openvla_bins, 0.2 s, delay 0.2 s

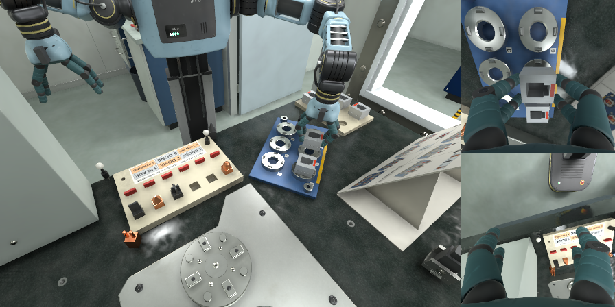R -418 -167 593, 2 70 71, 96 -22 19, 112, tips 19 -66 131, 19 66 131, -19 66 131, -19 -66 131. L 253 -51 684, 2 70 71, 91 28 -30, 45, tips 19 30 130, 19 -31 131, -19 -31 131, -19 30 131. Base. Camera 548, -2 -70 -71

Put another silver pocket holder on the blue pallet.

128 128 128 128 128 128 255 128 128 128 128 128 128 128 128 128 128 128 128 128 128 128 128 128 128 68 128 128 128 128 128 128 128 128 128 128 128 128 128 128 128
